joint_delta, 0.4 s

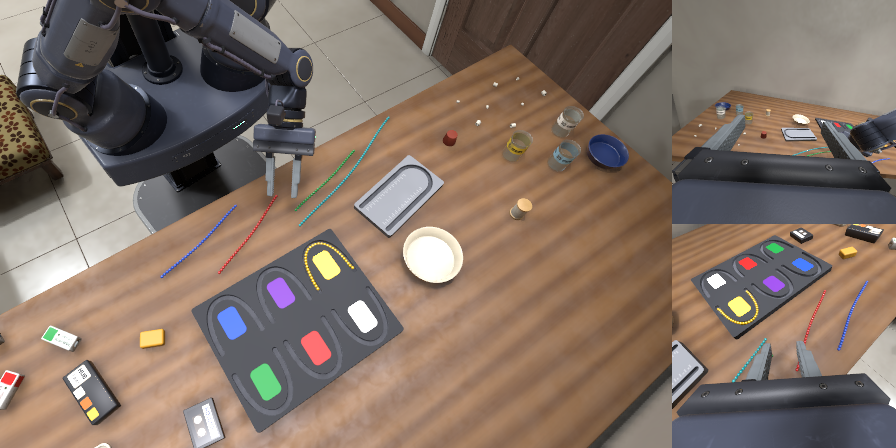R joints -49 55 5 104 112 -73 144, 414 7 56, 53 -52 -68, -70 -71 0, 35. L joints 37 -26 -57 130 60 86 54, 206 405 277, 98 -18 -7, -17 -98 12, 110. Torso joints 420. Camera 777 -225 775, -30 33 -89, 65 75 6

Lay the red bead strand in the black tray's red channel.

R487530503487555469554500
